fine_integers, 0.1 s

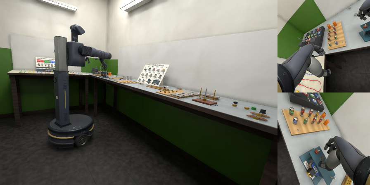R 596 132 935, -1 -5 -100, 94 35 -3, 14, tips 18 27 107, 17 67 108, 6 44 74, -10 40 66, -21 39 59. L 455 394 1026, 0 0 -100, -99 -14 0, 65, tips 15 -7 124, 23 -87 126, 6 -87 126, -10 -41 66, -21 -39 59. Base. Camera -800 -1587 1025, 80 56 -19, 58 -81 8
59632,13244,93510,17801,25599,-799,1381,1752,2661,10653,1716,6724,10798,637,4360,7396,-958,4026,6558,-2101,3941,5934,45476,39418,102647,-23700,20596,-59,6485,1490,-678,12426,2329,-8659,12564,639,-8668,12561,-966,-4064,6595,-2135,-3869,5933,0,0,0

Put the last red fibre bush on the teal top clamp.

60206,8306,94255,18319,25300,-782,1647,1752,2466,10653,1717,6918,10797,636,4370,7359,-964,4078,6510,-2165,3912,5937,45488,39335,102682,-23694,20588,-44,6513,1494,-737,12425,2334,-8609,12568,635,-8619,12567,-967,-4062,6605,-2110,-3848,5928,5,0,-5
